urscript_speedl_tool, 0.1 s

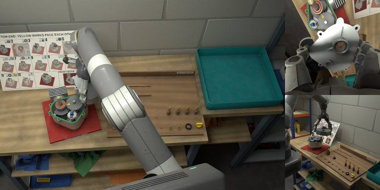R -174 1180 812, 0 100 -1, 27 1 96, 139, tips 0 -82 177, 30 80 178, 0 80 179, -30 80 179. Base. Camera 1441, 4 84 54, 100 -4 0

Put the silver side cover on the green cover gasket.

speedl(in_tool([0.221, -0.107, -0.029, -0.04, -0.01, -1.31]), a=5)
rq_move(48)
set_thumb([0.000, 0.000, 0.000])
set_index([0.000, 0.000, 0.000])
set_middle([0.000, 0.000, 0.000])
set_ring([0.000, 0.000, 0.000])
set_base([0.000, 0.000, 0.00])
